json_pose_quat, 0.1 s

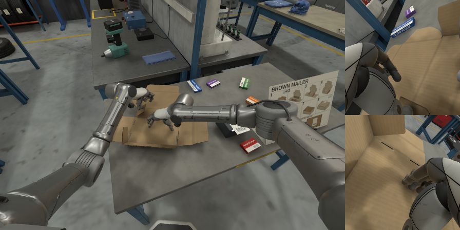R 622 100 16, 2 4 -100, 20 98 4, 104, tips 9 -12 132, 25 113 135, 7 113 136, -12 113 131. L 751 192 58, 15 -9 -98, -74 65 -17, 29, tips 15 -19 122, 16 -82 123, 7 -47 80, -11 -44 71. Base. Head 3 49. Camera 130 5 698, 65 4 -76, 6 -100 0
{"right": {"position": [0.622, 0.100, 0.016], "rotation": [0.007, 0.101, 0.995, 0.019], "gripper": 0.104, "thumb": [0.009, -0.012, 0.132], "index": [0.025, 0.113, 0.135], "middle": [0.007, 0.113, 0.136], "ring": [-0.012, 0.113, 0.131]}, "left": {"position": [0.751, 0.192, 0.058], "rotation": [0.050, -0.411, 0.907, -0.071], "gripper": 0.029, "thumb": [0.015, -0.019, 0.122], "index": [0.016, -0.082, 0.123], "middle": [0.007, -0.047, 0.080], "ring": [-0.011, -0.044, 0.071]}, "base": [0.000, 0.000, 0.000], "head": [0.059, 0.858]}

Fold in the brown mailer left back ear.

{"right": {"position": [0.621, 0.097, 0.003], "rotation": [0.001, 0.099, 0.995, 0.012], "gripper": 0.094, "thumb": [0.010, -0.005, 0.133], "middle": [0.007, 0.108, 0.138]}, "left": {"position": [0.752, 0.176, 0.031], "rotation": [0.050, -0.411, 0.908, -0.071], "gripper": 0.028, "thumb": [0.014, -0.020, 0.122]}}
